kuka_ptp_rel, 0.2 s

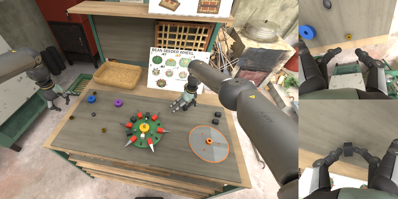R joints 79 10 -110 25 -70 14 2, 687 -240 46, 0 0 -100, -31 95 0, 29, tips 0 -25 145, 23 102 129, 0 22 146, -23 100 132. L joints 92 46 -112 53 -74 12 73, 615 496 141, 1 1 -100, -90 44 0, 35, tips 0 27 145, 23 -103 129, 0 -25 147, -23 -99 133. Torso joints 837. Base. Head 0 48. Camera 136 2 731, 67 0 -75, 0 -100 0

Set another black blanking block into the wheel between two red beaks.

R: PTP_REL {A1 -0.26, A2 -0.75, A3 -0.93, A4 -1.37, A5 0.33, A6 1.04, A7 -0.24}
R: GRIP(21.1)
R: SET_middle({middle_x 0.0, middle_y -2.4, middle_z 0.0})
L: PTP_REL {A1 0.01, A2 -0.05, A3 -0.01, A4 -0.07, A5 -0.03, A6 0.03, A7 -0.02}
L: GRIP(35.0)
